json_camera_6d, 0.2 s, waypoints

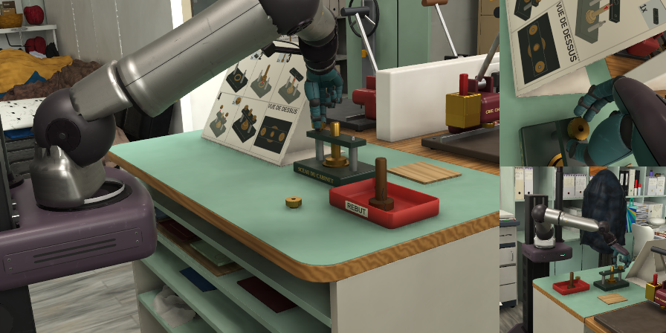R 148 -97 1332, 7 97 24, 17 -25 95, 32, tips 15 23 124, 24 70 125, 6 70 125, -10 41 62, -21 39 56. Camera 382, -7 -96 -27
{"arm": {"position": [0.148, -0.097, 1.332], "rotation": [-0.983, 0.028, 0.184, 0.171, -0.254, 0.952], "gripper": 0.032, "thumb": [0.015, 0.023, 0.124], "index": [0.024, 0.070, 0.125], "middle": [0.006, 0.070, 0.125], "ring": [-0.010, 0.041, 0.062], "little": [-0.021, 0.039, 0.056]}}

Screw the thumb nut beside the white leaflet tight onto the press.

{"arm": {"position": [0.149, -0.097, 1.331], "rotation": [-0.910, 0.167, -0.380, -0.409, -0.210, 0.888], "gripper": 0.031, "thumb": [0.015, 0.024, 0.124], "index": [0.024, 0.069, 0.125], "middle": [0.006, 0.069, 0.125], "ring": [-0.010, 0.041, 0.064], "little": [-0.021, 0.039, 0.058]}}
